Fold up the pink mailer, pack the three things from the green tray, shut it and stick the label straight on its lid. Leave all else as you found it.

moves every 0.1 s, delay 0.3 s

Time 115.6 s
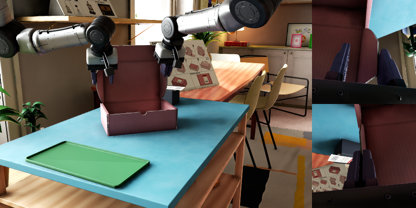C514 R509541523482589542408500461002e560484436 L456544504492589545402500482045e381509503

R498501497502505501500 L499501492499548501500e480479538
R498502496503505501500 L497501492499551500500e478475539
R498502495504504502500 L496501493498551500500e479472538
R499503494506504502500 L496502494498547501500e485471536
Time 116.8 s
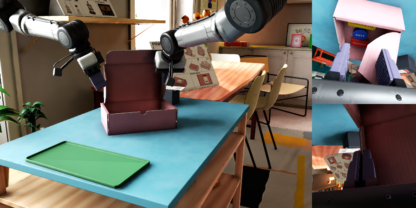C514 R509546516483570570402497480002e550488412 L456549495540591512471500596045e370490530

R503521487523498505500 L503519489e507509490
R503522489523498505500 L503520490
R502522491522498505500 L502518492
R501514495515499503500 L501512495
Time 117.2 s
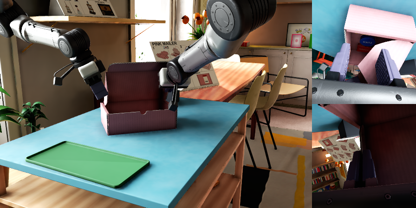C514 R511553510477542588403496476002e535494400 L458556489540591512471500596045e372495525

R500506498
hold
hold
hold
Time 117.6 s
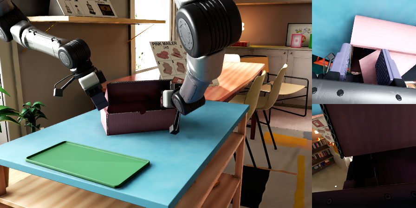C514 R512560507473517595404497474002e525500400 L458562486540591512471500596045e373497523

L491494506497501500535
L482489514493501501500
L477487529487503502500e476470531
L479488539481504503500e480458540
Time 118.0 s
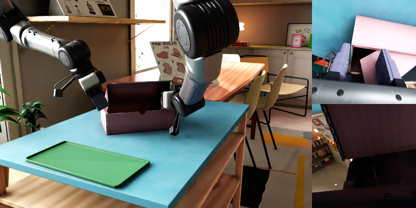C514 R512560507474518595404497474002e525500400 L458561486540591511472501596045e372496524

L486491544480504503500e490453540
L493494544480504503500e501455535
L504496540482504503500e512465525
L518497535482503504500e519485511
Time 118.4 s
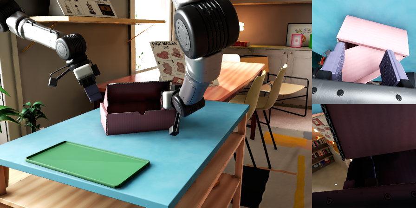C514 R512560507473517595404497473002e525500400 L450556499537592491475519595069e364481538

L530498528482503504500e525506497
L541500520480504505500e538517489
L547501515479505505500e553519485
L546504510480505504500e559518481
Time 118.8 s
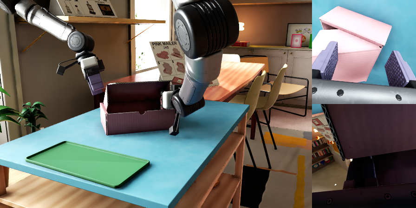C514 R512560507473518595404497473002e525500400 L454555515532588466478542588080e371474543

L537509508483504504500
L528513505487503504500
L519518497493501502500
R500500499 L509520491
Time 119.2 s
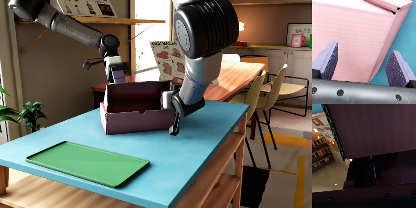C514 R512560507474517595404498474002e525500400 L472556521523577440480564574080e393481535

L501515492
hold
L500501501500500500500
hold
